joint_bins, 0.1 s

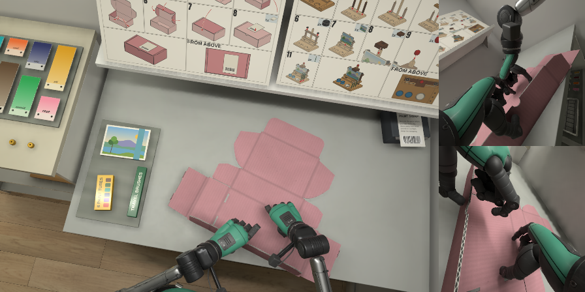R joints 45 25 -46 80 56 -59 -22, 558 -61 817, 1 0 -100, 59 81 1, 44, tips 15 6 124, 14 87 126, 6 44 69, -10 40 61, -21 40 55. L joints 13 24 -36 115 12 -48 14, 476 10 861, 33 -20 -92, -79 49 -38, 31, tips 16 -15 107, 16 -78 107, 6 -44 74, -10 -40 66, -21 -39 60. Torso joints 282. Base. Camera 369 44 2018, 27 12 -95, 40 -92 0

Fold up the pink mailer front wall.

128 128 128 128 128 128 128 121 128 128 128 128 128 128 128 128 129 128 128 129 128 127 129 135 128 125 117 138 133 121 75 128 128 128 128 128 128 128 128 128 128 128 128 128 128 128 128 128 128 128
